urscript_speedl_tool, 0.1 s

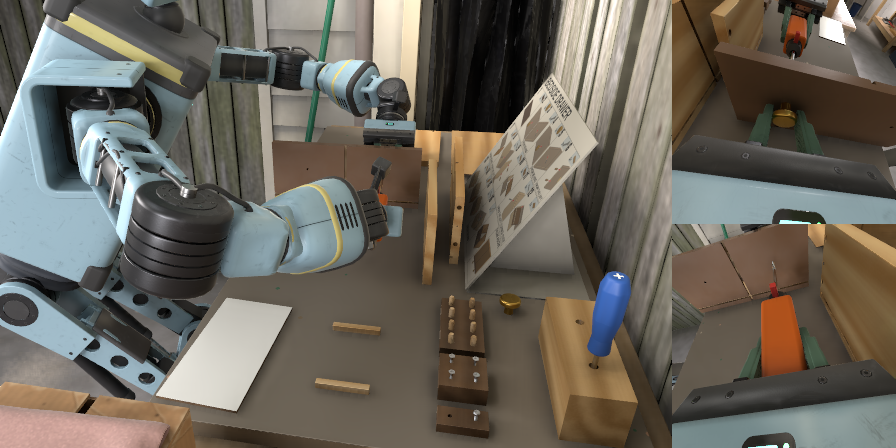R 64 464 903, 15 47 87, 99 0 -17, 42. L 102 455 1121, -14 50 -85, -99 0 17, 30. Base. Camera 551, 0 46 89, 100 0 0

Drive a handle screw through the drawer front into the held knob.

speedl(in_tool([0.007, -0.001, 0.004, 0.00, 0.00, 0.00]), a=5) # right
rq_move(181) # right
speedl(in_tool([0.000, 0.000, 0.000, 0.00, 0.00, 0.00]), a=5) # left
rq_move(254) # left
set_base([0.000, 0.000, 0.00])
